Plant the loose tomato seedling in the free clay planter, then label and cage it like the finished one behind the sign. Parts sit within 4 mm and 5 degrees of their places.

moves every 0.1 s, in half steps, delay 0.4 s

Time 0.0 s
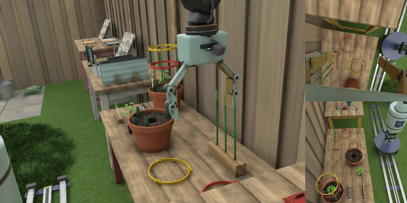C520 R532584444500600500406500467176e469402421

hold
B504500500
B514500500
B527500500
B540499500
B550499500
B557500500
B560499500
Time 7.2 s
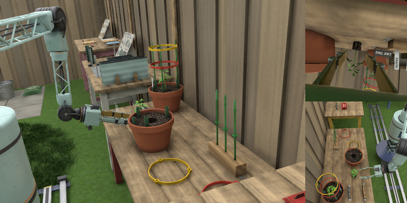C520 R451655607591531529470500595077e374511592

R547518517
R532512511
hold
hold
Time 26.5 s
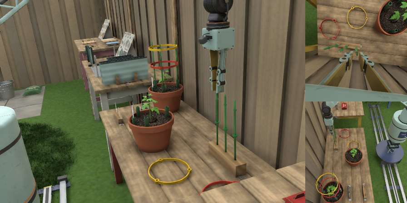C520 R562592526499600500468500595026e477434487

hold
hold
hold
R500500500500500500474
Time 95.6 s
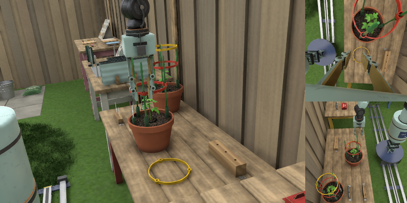C520 R482592516499600501598500522046e441400488

R499610473501518498500
R497610479501518498495
R496610484501516498500
R497610489501516498494
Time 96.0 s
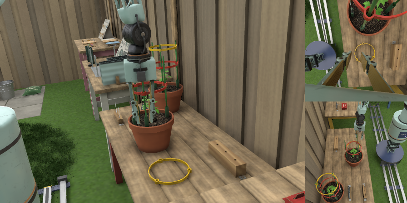C520 R482614507499600500600501510040e457415492

R498600493501514498500
R501582498501512498500
R501546502
hold
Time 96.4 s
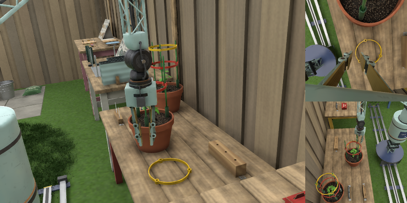C520 R482638502500600500600500497032e473436497

R500498500
hold
R500504500
R502518501
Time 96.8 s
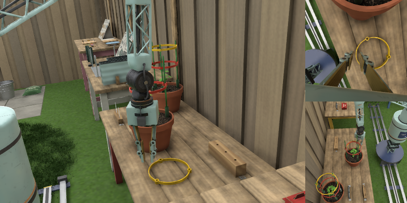C520 R481655502499600499599501488026e481452502

R504536501
R504544501500502500500
R502544501
R502542501
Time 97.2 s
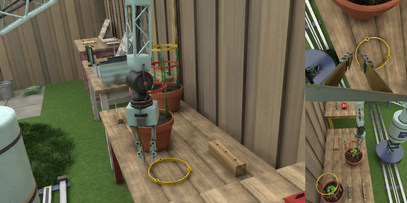C520 R481655502500600500599500489026e481453502

R500538500
R500522500
hold
hold
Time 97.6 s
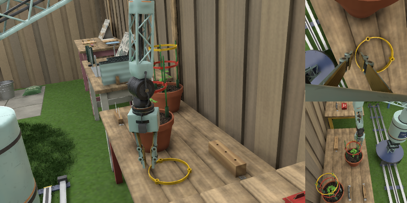C520 R482663502500600500599500488026e485461504

hold
hold
R500500500500500500474
hold
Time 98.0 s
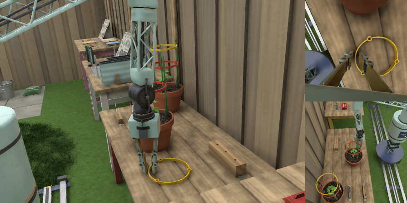C520 R482669502500600500599500488026e487466505

hold
hold
hold
hold
hold
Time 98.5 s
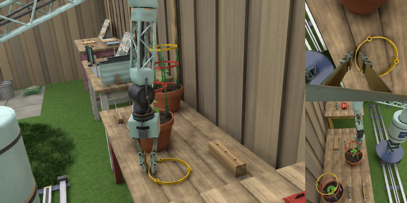C520 R482669502500600500599500488014e487466505

hold
hold
hold
R499500502
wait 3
R500468500
R500434500500498500500
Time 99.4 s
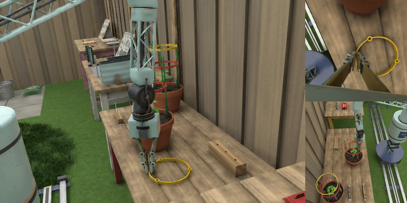C520 R482669502500600500599500488005e487466505

R500404500500494500500
R501396498499492502500
R501388498499490504500
R501386496499490502500
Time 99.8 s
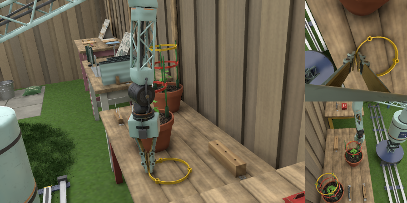C520 R482667502500600500599500488005e486464505

R501386496499490502500
R501386496499490502500
R501386496497490503500
R501386496497490503500
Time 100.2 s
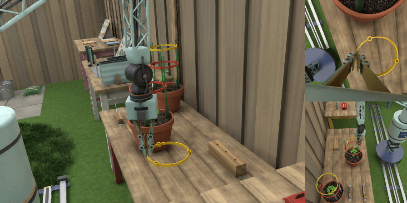C520 R482645502501600501600499493005e477443499

R503386497499490502500
R503386497499490502500
R501388496499490502500
R501388498498488501500
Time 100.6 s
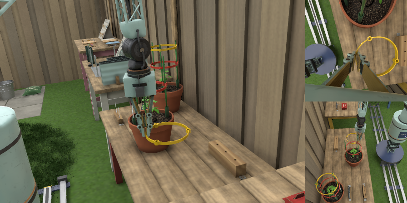C520 R482621501501600500600499501005e463420491

R499386502498488501500
R498386506499490502500
R497386510499490502500
R493390517499490502500
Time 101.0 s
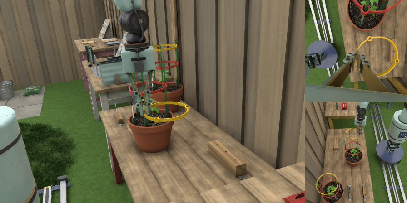C520 R483597500501600501600499508005e447401481

R488392530499490502500
R480400544499490502500
R469420564499490502500
R460442582499490502500
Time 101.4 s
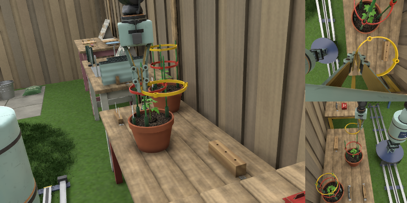C520 R483573501501600500599499516005e429387472

R454468597499488502500
R451488599501488502500
R455504592503490503500
R462508573503492503500
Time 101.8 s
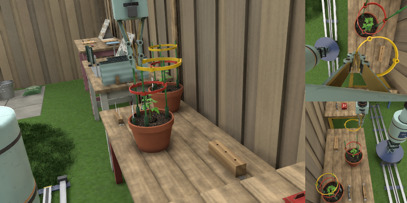C520 R478552510501600500597499523005e412378468

R479508542
R492504516
hold
hold
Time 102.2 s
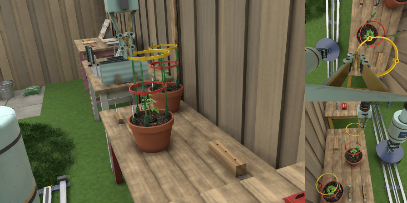C520 R469548529501600498595500531005e406378477

hold
hold
hold
R499504529505500497500
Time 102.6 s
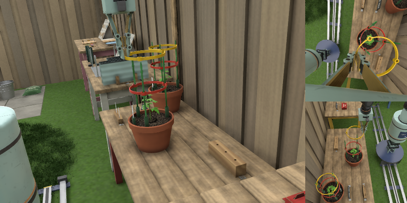C520 R466549534500600499595500532005e406379479

R497508557507500496500
R498514580509502496500
R497516584511502497500
R498516570513500497500
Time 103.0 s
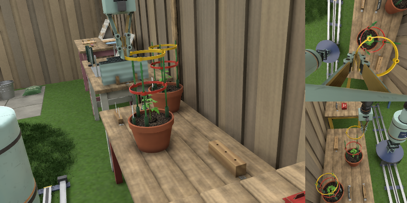C520 R466549534500600499595500532005e406379479

R497514545511500497500
R499520520
R498522506
R501518496500500500500
